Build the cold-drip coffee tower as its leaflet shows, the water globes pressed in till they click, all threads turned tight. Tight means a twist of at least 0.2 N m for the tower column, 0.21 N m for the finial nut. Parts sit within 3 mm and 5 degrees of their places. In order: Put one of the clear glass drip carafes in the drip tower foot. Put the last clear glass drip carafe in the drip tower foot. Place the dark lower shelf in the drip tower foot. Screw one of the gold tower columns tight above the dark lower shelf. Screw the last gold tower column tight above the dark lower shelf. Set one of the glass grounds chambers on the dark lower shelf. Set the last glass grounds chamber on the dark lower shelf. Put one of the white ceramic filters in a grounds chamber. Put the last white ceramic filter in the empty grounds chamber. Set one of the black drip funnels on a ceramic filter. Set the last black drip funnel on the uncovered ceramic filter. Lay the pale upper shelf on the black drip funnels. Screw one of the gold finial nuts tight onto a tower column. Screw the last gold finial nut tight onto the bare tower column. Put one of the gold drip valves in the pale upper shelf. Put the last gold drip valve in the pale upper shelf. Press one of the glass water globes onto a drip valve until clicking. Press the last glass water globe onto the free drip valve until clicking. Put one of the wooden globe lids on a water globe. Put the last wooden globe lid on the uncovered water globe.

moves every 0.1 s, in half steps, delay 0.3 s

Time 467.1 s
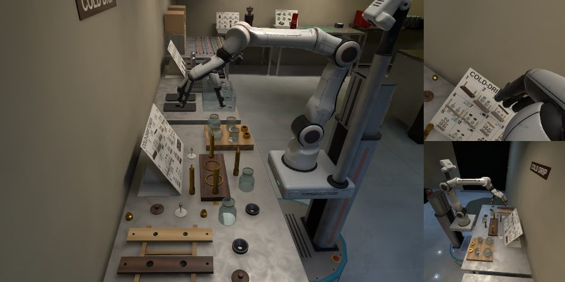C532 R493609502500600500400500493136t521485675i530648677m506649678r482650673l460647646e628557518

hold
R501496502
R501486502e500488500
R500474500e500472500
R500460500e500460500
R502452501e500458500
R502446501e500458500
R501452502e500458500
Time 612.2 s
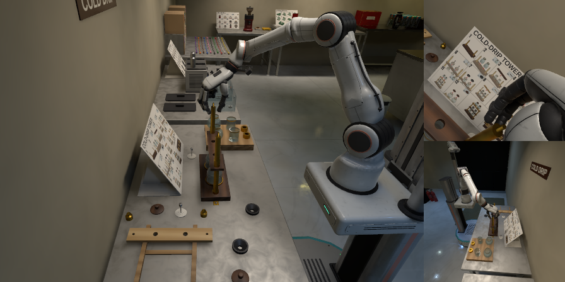C532 R505632539500600502406500466030t521541677i533592678m509592678r486557593l470556585e595532478

R502500499497434497500t500504500i500496500m500497500
R499500498497462497500t500506500i500494500m500495500
Ri500494500
Rt500504500m500495500
Rt500504499i500497499m499498500
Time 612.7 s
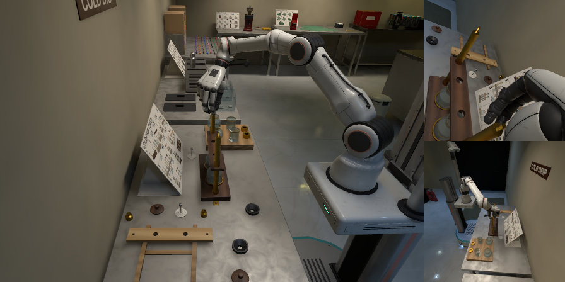C532 R505632540499600501454500411026t521543677i533590678m509591678r486557593l470556585e582552492

Rt501510497i499495498m499496498r499501497l500500497
R503498497500510500500t502517494i499492497m499493496r500500496l501500496
R503498497500538500500t503527489i498487495m500488494r500500496
R503496497500564500500t504531488i498485495m500487494r500500496l501501496
R505496495502578501500t504532487i497484494m499486494r500500496
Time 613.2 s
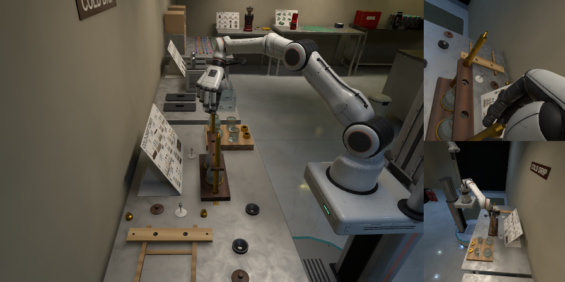C532 R505632540500600500458500409014t521549677i533584678m509586678r486557593l470556584e580556494

R505496495503584503500t504532487r500501496l501501497
R505496495503588503500r500501496l500501497
R503496495503588503500t505532487m500486494r500501496l500501497
R502496493503584503500
R501496496503572503500r499501497l500501497
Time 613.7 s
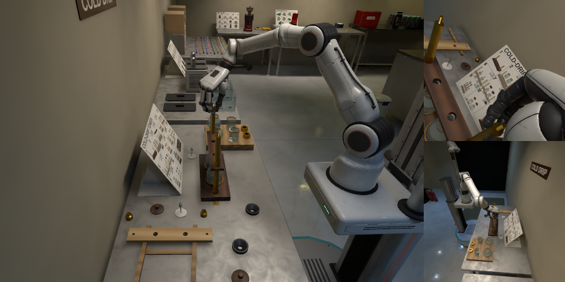C532 R505633539501600499416501446010t520551676i534582677m508584677r486557586l470557578e591539484

R501496496502562501500
R501496496504554501500
R501496496504550499500r500502498l500501498
R501496496502544499500
R501496496502536499500
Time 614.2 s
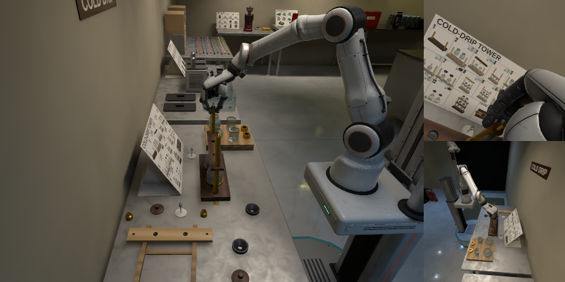C532 R505633539500600498401500515010t520551676i534582677m509585677r486558581l469558574e600526469

R501496496502532499500
R501496496502532499500
R501496496502534499500
R501496496502534499500
R501496498502532499500
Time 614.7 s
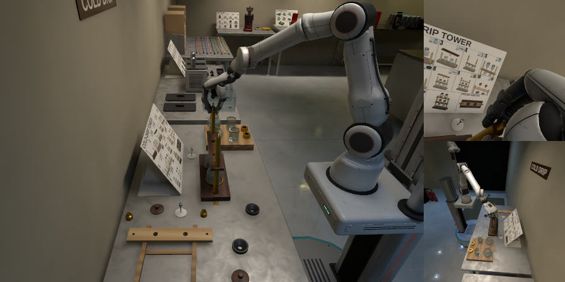C532 R505633538500600499414500552010t520552676i534582677m509585677r486560579l469559572e603522462

R501496498501532498500
R501496496501534498500
R501496496502534499500
R501496498502534499500t506531487m499484493r499501500
R501496498499540498500
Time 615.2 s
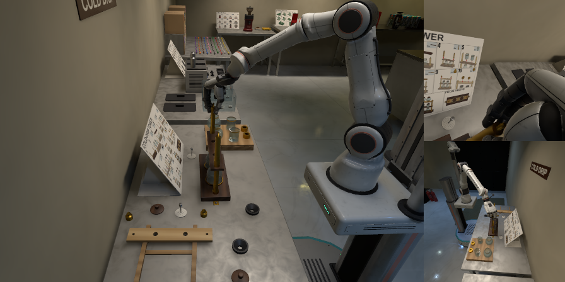C532 R505633538500600499434500576010t520552676i534582677m509585677r486560579l469559572e602522458

R499496498499556498500
R499496498501570498500
R499496498501578498500
R499496498499584498500
R500496500499590498500
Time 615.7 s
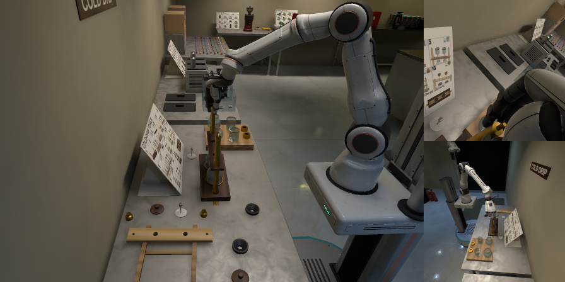C532 R505633538499600499468501595010t521552676i534582677m509585677r485561579l469559572e597523457

R500496500499592498500
R500496500499592498500
R500496500499588498500
R502496499498584499500
R502496501498576501500
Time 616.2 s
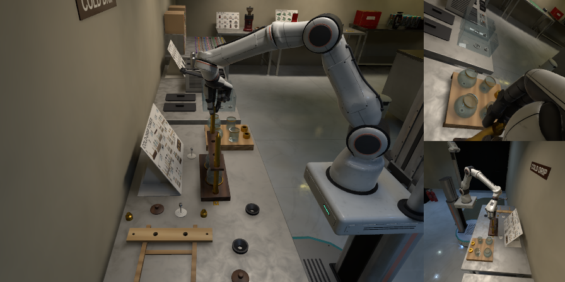C532 R504633539499600500546500589010t521552676i534582677m509584677r485561579l469559572e580533462

R502496501498568501500
R504496501498562501500
R504496499498546501500t503516495i498492497m500492497
R504496499498522501500t499500500i500500501m500500501
Rt500499500i500501500m500501500
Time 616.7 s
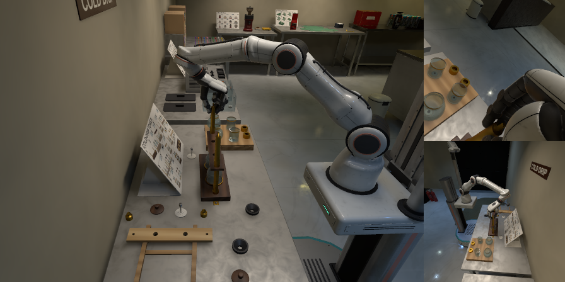C532 R504633539500600501594500534010t521551676i534582677m509584677r485561579l469559572e564554473

R501498498500500500500t500499500i500502500m500502500
R501498498t500499499i500502499m500502499
Rt500498500i500503500m500503500
Rt500492500i500507500m500507500r500500504l501498505
Ri499508500m500507500r500499506
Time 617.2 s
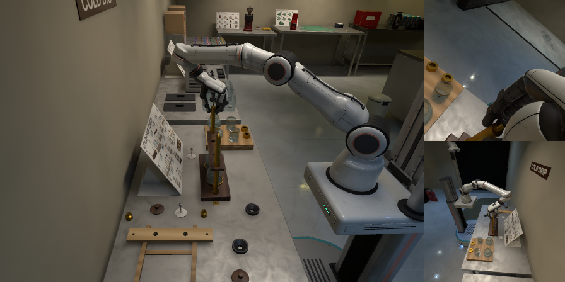C532 R504633539500600500599500514015t521549676i534584678m509586677r485561579l469559572e560563477

Ri499505500m500504500r501495507l501497508
Rm500500501r500497508l500499505
Rr500500505l500500504
Rr500501505l501500502
Rr500500503l501500502
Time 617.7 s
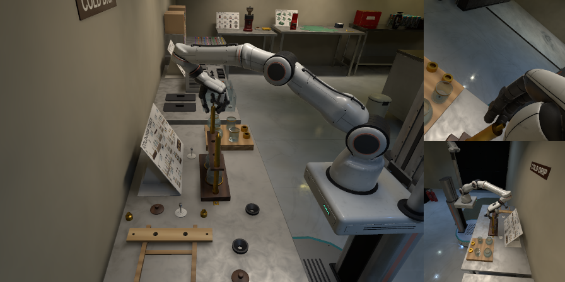C532 R504632539500600500599500514030t521541676i534592678m509594677r486559585l469557577e560563477

Rl501500502
Rr500499502l500500502
R503498497500486500500r500500501l500499502
R503498497500462500500
R503496495500446500500l501499501
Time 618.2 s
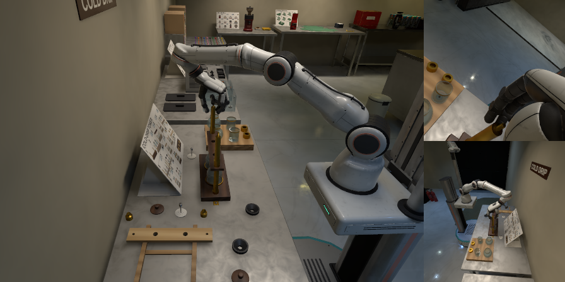C532 R504632539500600500599500514030t521541676i533592678m509592678r486557593l469556582e560563477

R501494496501438502500
R501494496502428501500
R503494495502420501500
R502496493502414501500
R505496495501410502500
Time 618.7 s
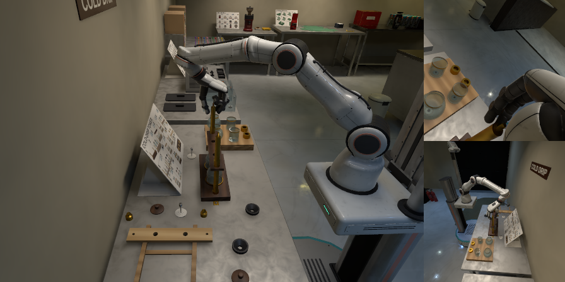C532 R504633539500600499588500548030t521541676i533592678m509592678r486557594l470555585e566550471

R505494495501410502500
R505494496502410501500
R505496496502414501500
R505496496501422502500
R506494498501428504500
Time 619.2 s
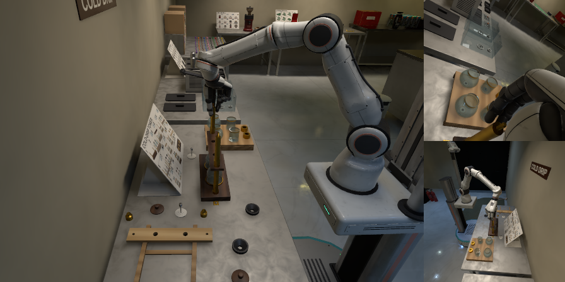C532 R504633538501600499526501597030t521541676i533592678m509592678r486557594l470555585e584530460

R504494501501438504500
R504496501499452504500
R502496501499464502500
R504498501501468502500
R504496501501466502500
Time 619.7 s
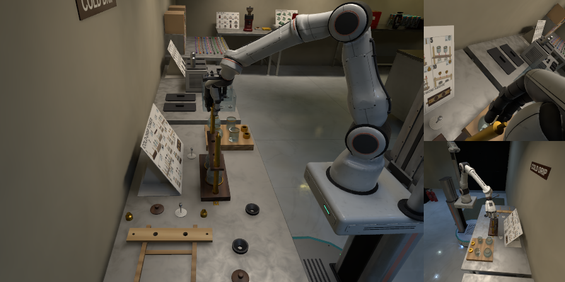C532 R505633538501600500457500590030t521541676i533592678m509592678r486557594l470555585e599522457

R504496499499466502500
R502496501499468502500
R502498501499468502500
R502498501501468502500
R502496501500468500500
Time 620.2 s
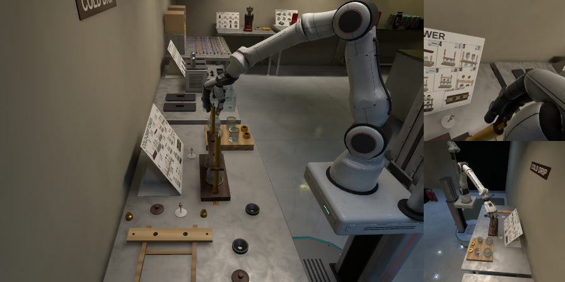C532 R505633538501600500429501571030t521541676i533592678m509592678r486557594l470555585e602522458

R502496499498466501500
R502498499499466502500
R502498501499462502500
R501496502498454501500
R501498502498446501500
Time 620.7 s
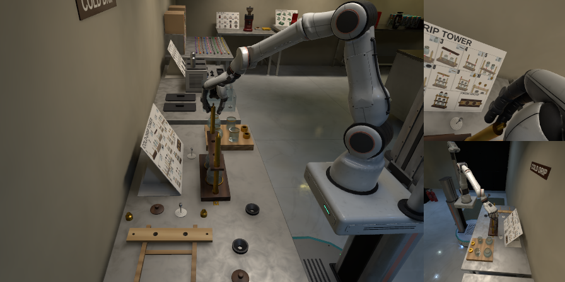C532 R505633538501600501411501546030t521541676i533592678m509592678r486557594l470555585e602523462

R502498499498442501500
R502498501498432501500
R502498501498420501500
R501500502496416501500
R501500502496414499500
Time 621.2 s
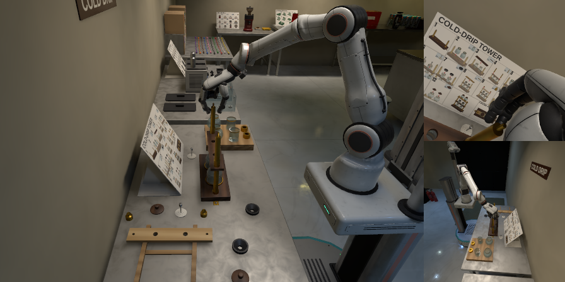C532 R505633538501600501400501503030t521541676i533592678m509592678r486557594l470555585e600527470

R503500503498414499500t500499500i500501500m500499499
R502500501497418497500t501503500i500499500m500497499r500500499l500500499
R500498500497424497500t500500501i500500501m500499500r499500500l501500500
R499500498497448497500t500505500i500494500m500496500r500500501l501500500
R501500498497478497500i500496500m500496500r500500501l500500501
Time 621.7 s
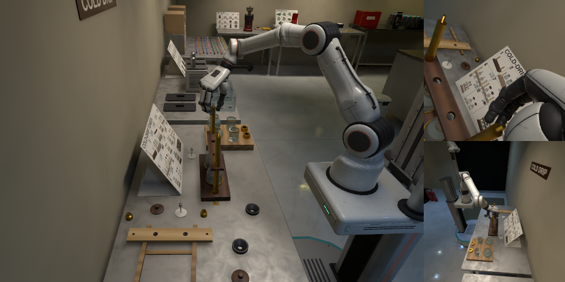C532 R505632539499600502427500432030t521541676i533592678m509592678r486557594l470555585e589542486

Rt500505500i500494500m500495500
Rt500503500i500495500m500496500
R501498498t500503500m500501500
Ri500499499m500499499r500500499l501500499
Rt501507498i500497499m500496498r500501496l501501497
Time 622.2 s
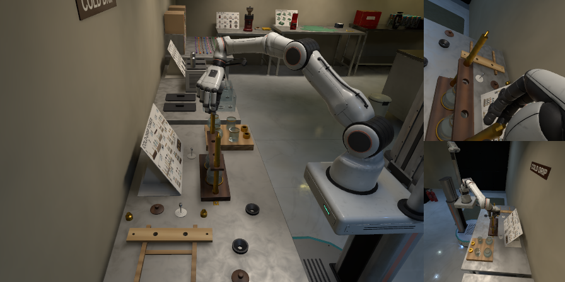C532 R505632540499600500459500409020t521545676i533588678m509587678r486557594l470555585e580555494

Rt501511497i499496498m500493498r500500496l501501496
R501498498500510500500m500494498r500500496l501501496
R503498497500538500500t501516495i499493498m500492497r500500496l501501496
R503496497500564500500t502520493i499492497m499490496r500500496
R503496497501578502500t502522492i498490497m499489495r500501496l500501497
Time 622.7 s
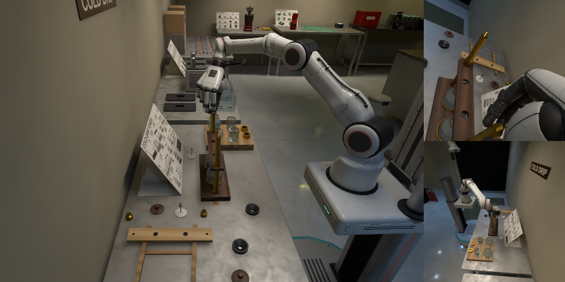C532 R505633540500600500459500409014t522549676i533583677m509585677r486558591l470556582e580556494

R505496495503586503500t503525490i498489496m499487494r500501496l500501497
R505496495503588503500t504530488i497487495m499485493r500501496l500501497
R503496495503588503500r499501496l500501497
R503496495503584503500t504530488i497485495m499484493r499501496l500501497
R503496495502572501500m500484493l500501497
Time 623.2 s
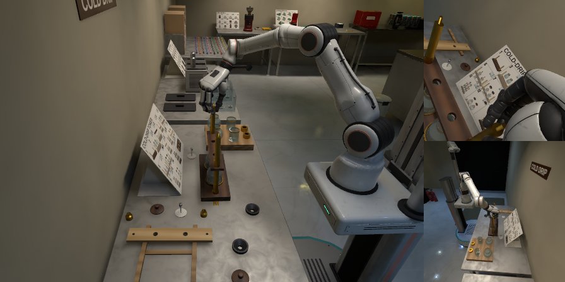C532 R505633539501600499416501446011t521551675i533582677m508584677r486558585l470558577e591539484

R501496496502560501500r500502498
R501496496504554501500
R503496495504550499500
R503496495504542499500
R503498495502534499500
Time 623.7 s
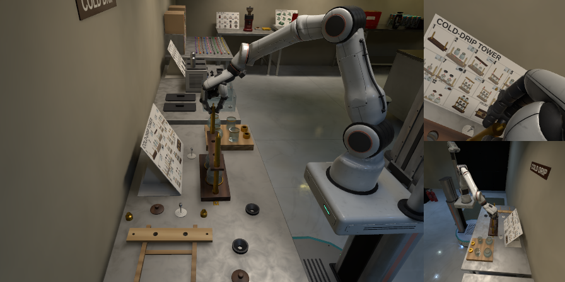C532 R505633539500600498401500515010t521551675i533582677m508584677r486559580l469559573e600526469

R503498495502532499500
R501498496502532499500
R501498496501532498500
R503498495501532498500
R503498495502534499500
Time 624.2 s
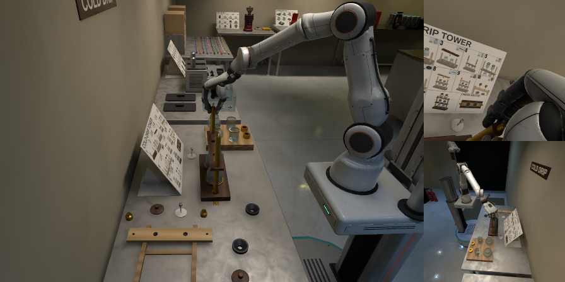C532 R505633538500600499414500552010t521551675i533582677m509584677r486560580l469559572e603522462

R501498496502534499500
R501498496499534498500
R501498496499534498500
R501498498501534498500
R501498496501538498500
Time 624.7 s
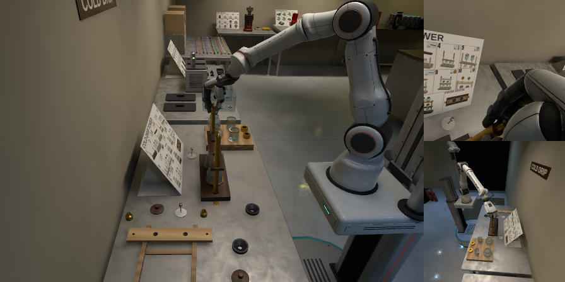C532 R505633538499600500434500575010t521551675i533582677m509584677r486560580l469559572e602522458

R501498496501554498500
R501498498499568498500
R499498498499578498500
R499498498499584498500
R499498498501590498500
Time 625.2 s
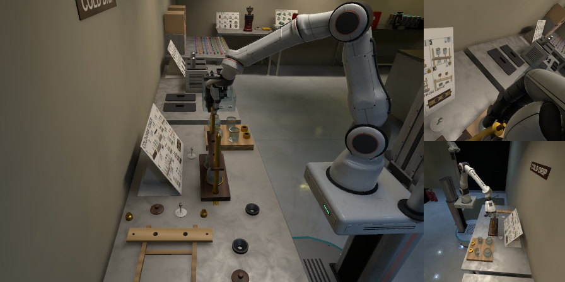C532 R505633538499600500467500594010t521551675i533582677m509584677r486560580l469559572e598523457

R499498498499592496500
R500498500499590496500
R502498499498588499500
R502498499498584501500
R502498499498576499500
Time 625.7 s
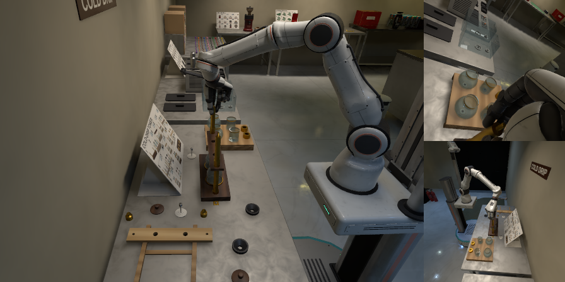C532 R504633539499600500544500590010t522551675i533582677m509584677r486560580l469559572e581533461

R502498499498568499500
R502496499498562501500
R502498499498550501500t501517494i498491497m500491496
R501498498498526501500t500502500i500499500m500499500
Rt500499500i500501500m500501500
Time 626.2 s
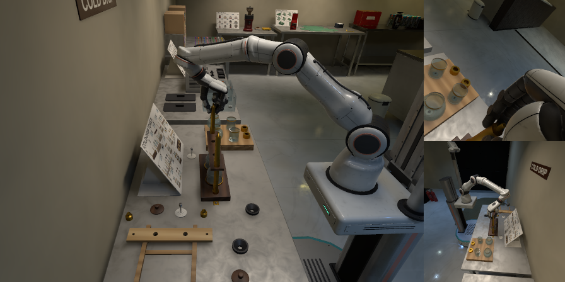C532 R504633539500600501593500535010t522551675i533582677m509584677r486560580l469559572e564554472

Rt501498500i500502500m500501500
Rt500498499i500502499m500501499
R503498497t500498500i500502500m500502500
Rt500494500i500507500m500507500r500498503l500499502
Rt500494501i499508500m500507500r500499505l501497508
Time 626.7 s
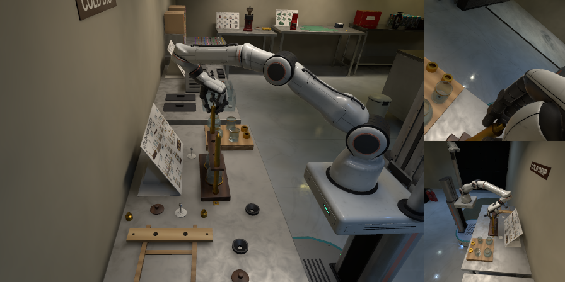C532 R504633540500600500599500513015t521549676i534584678m509586678r486560580l469559572e560563477

Rt500495501m500504500r500499505l500498505
Ri500502500r500499509l501497505
Rl501498504
Rt500499500r500499507
hold
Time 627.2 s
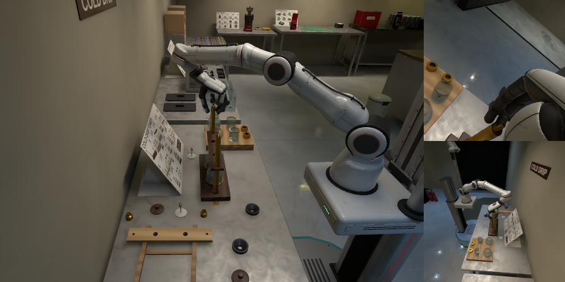C532 R504633539500600500599500514029t521542676i533592677m509593677r486559585l469557578e560563477

Rl501500502
Rr500500501
R501498498500488500500l500501502
R501498498500464500500
R503496495500446500500
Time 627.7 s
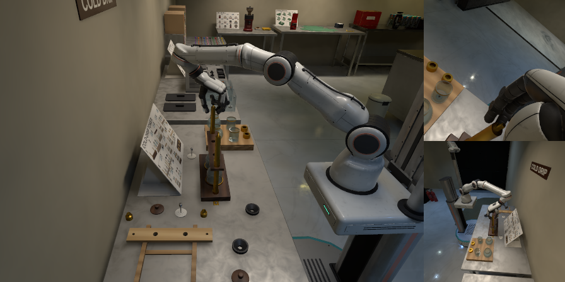C532 R504633539500600500599500514030t521541677i534592678m509592678r486557593l470555583e560563477

R503494495502438501500
R503494495502430501500
R503496495502420501500
R503496495502414501500
R503494495501412502500
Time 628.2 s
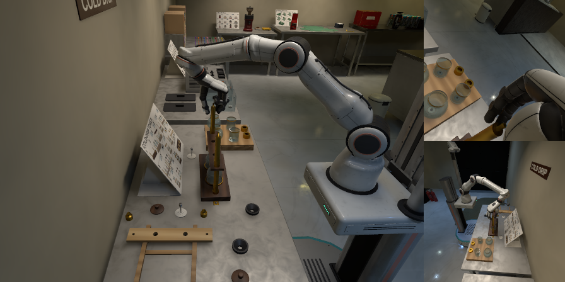C532 R504633539500600499585500553030t521541676i534592678m509592678r486557594l470556584e566550471

R505494495501410502500
R505496496502408501500
R505496496502412501500
R505494496501422502500
R506494498501428504500
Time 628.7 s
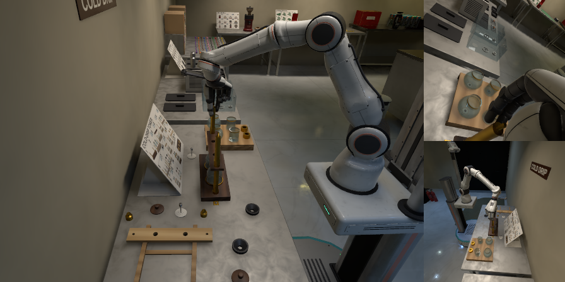C532 R504633538501600499520501598030t521541677i534592678m509592678r486557594l470556584e584530460

R506496500501438504500
R506496500501452502500
R502496501499462502500
R502498501499466502500
R504498501501468502500
